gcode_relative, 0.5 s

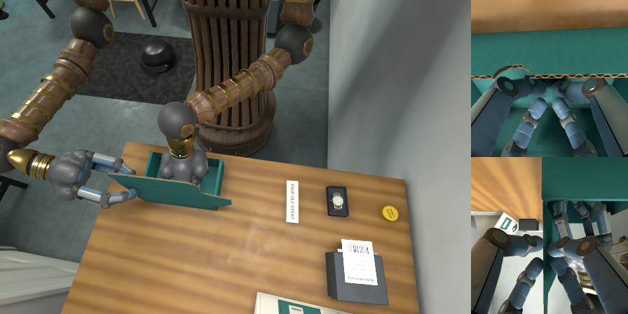R 770 -79 951, -3 88 -47, -72 31 62, 19, tips 0 -24 177, 11 -1 176, 0 14 176, -24 -1 175. L 718 29 825, 28 -6 -96, -66 71 -24, 19, tips 0 19 178, 20 0 179, 0 -20 179, -20 0 179. Base. Camera 881 234 1531, -38 -10 -92, -17 98 -4

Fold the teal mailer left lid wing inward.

T1 G91 G1 X1.3 Y-63.2 Z0.4 A0.0 B0.0 C0.0 S56.7
T1 M100 (thumb) 0.0 -12.6 3.4
T1 M100 (index) 25.0 0.0 4.3
T1 M100 (middle) 1.0 24.6 4.1
T1 M100 (ring) -16.8 0.2 4.5
T2 G91 G1 X0.0 Y0.0 Z0.0 A0.0 B0.0 C0.0 S34.6
